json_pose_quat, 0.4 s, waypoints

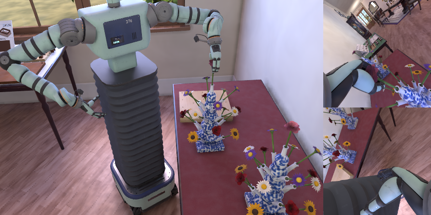R 122 -202 1001, -33 92 -22, 54 -1 -84, 81, tips 13 -10 103, 18 89 104, 3 90 105. L 411 290 1178, 5 -2 -100, -93 37 -5, 5, tips 13 -29 104, 20 -50 105, 5 -43 104. Base. Camera 1235 -427 1781, -71 37 -60, 50 87 -6
{"right": {"position": [0.122, -0.202, 1.001], "rotation": [0.620, -0.708, -0.332, -0.059], "gripper": 0.081, "thumb": [0.013, -0.010, 0.103], "index": [0.018, 0.089, 0.104], "middle": [0.003, 0.090, 0.105]}, "left": {"position": [0.411, 0.290, 1.178], "rotation": [0.012, -0.560, 0.828, -0.023], "gripper": 0.005, "thumb": [0.013, -0.029, 0.104], "index": [0.020, -0.050, 0.105], "middle": [0.005, -0.043, 0.104]}, "base": [0.000, 0.000, 0.000]}

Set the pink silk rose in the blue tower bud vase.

{"left": {"position": [0.412, 0.290, 1.155], "rotation": [0.013, -0.560, 0.828, -0.022], "gripper": 0.001, "thumb": [0.014, -0.032, 0.104], "index": [0.019, -0.048, 0.105], "middle": [0.005, -0.044, 0.104]}}
